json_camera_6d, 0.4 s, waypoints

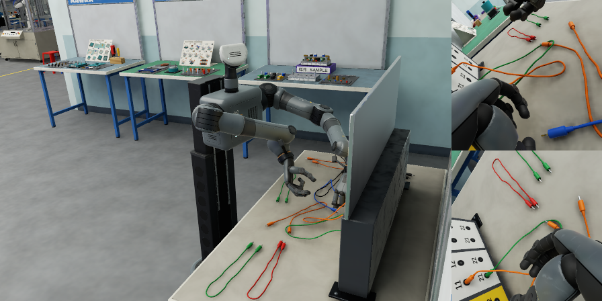R 319 134 1581, 82 39 -43, -44 90 -3, 36, tips 17 20 124, 26 73 125, 6 73 125, -13 40 67. L 468 223 1673, 7 91 40, 54 -37 75, 14, tips 17 -25 108, 26 -68 109, 6 -43 75, -13 -40 67. Base. Camera 921, -6 -92 -39
{"right": {"position": [0.319, 0.134, 1.581], "rotation": [-0.371, -0.213, -0.904, -0.441, 0.897, -0.031], "gripper": 0.036, "thumb": [0.017, 0.020, 0.124], "index": [0.026, 0.073, 0.125], "middle": [0.006, 0.073, 0.125], "ring": [-0.013, 0.040, 0.067]}, "left": {"position": [0.468, 0.223, 1.673], "rotation": [-0.836, -0.168, 0.522, 0.545, -0.369, 0.753], "gripper": 0.014, "thumb": [0.017, -0.025, 0.108], "index": [0.026, -0.068, 0.109], "middle": [0.006, -0.043, 0.075], "ring": [-0.013, -0.040, 0.067]}, "base": [0.000, 0.000, 0.000]}

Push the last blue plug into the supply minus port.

{"right": {"position": [0.245, 0.119, 1.538], "rotation": [-0.473, -0.180, -0.863, -0.449, 0.891, 0.060], "gripper": 0.036, "thumb": [0.017, 0.020, 0.124], "index": [0.026, 0.073, 0.125], "middle": [0.006, 0.073, 0.125], "ring": [-0.013, 0.040, 0.067]}, "left": {"position": [0.467, 0.229, 1.670], "rotation": [-0.834, -0.162, 0.527, 0.547, -0.364, 0.754], "gripper": 0.015, "thumb": [0.017, -0.024, 0.108], "index": [0.026, -0.067, 0.109], "middle": [0.006, -0.044, 0.074], "ring": [-0.013, -0.041, 0.066]}, "base": [0.000, 0.000, 0.001]}
